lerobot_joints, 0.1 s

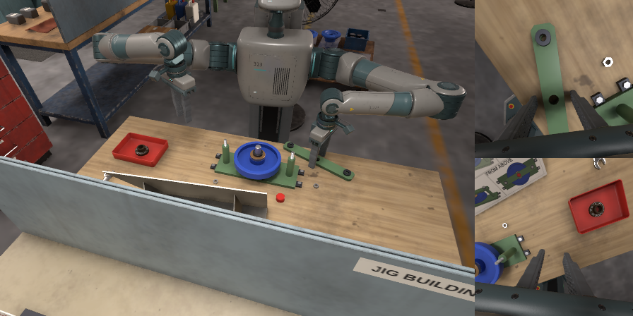R joints 116 57 -86 125 -63 103 -72, 436 -284 183, 0 0 -100, -60 -80 0, 40. L joints 100 50 -95 140 96 -87 -31, 406 211 13, 0 0 -100, 87 -50 0, 72. Torso joints 573. Base. Camera 1251 55 813, -70 -13 -70, -17 99 -1
{"right_j1.pos": 116.0, "right_j2.pos": 57.3, "right_j3.pos": -85.5, "right_j4.pos": 125.0, "right_j5.pos": -62.9, "right_j6.pos": 102.9, "right_j7.pos": -71.9, "right_grip.pos": 31, "left_j1.pos": 99.9, "left_j2.pos": 50.2, "left_j3.pos": -94.8, "left_j4.pos": 139.8, "left_j5.pos": 96.1, "left_j6.pos": -86.9, "left_j7.pos": -30.5, "left_grip.pos": 56, "t1.pos": 572.9, "forward.pos": 0.0, "left.pos": 0.0, "turn_left.pos": 0.0}

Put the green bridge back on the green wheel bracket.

{"right_j1.pos": 116.0, "right_j2.pos": 57.3, "right_j3.pos": -85.5, "right_j4.pos": 125.0, "right_j5.pos": -62.9, "right_j6.pos": 102.9, "right_j7.pos": -71.9, "right_grip.pos": 31, "left_j1.pos": 100.0, "left_j2.pos": 50.2, "left_j3.pos": -94.8, "left_j4.pos": 139.9, "left_j5.pos": 96.2, "left_j6.pos": -87.0, "left_j7.pos": -30.5, "left_grip.pos": 25, "t1.pos": 572.9, "forward.pos": 0.0, "left.pos": 0.0, "turn_left.pos": 0.0}
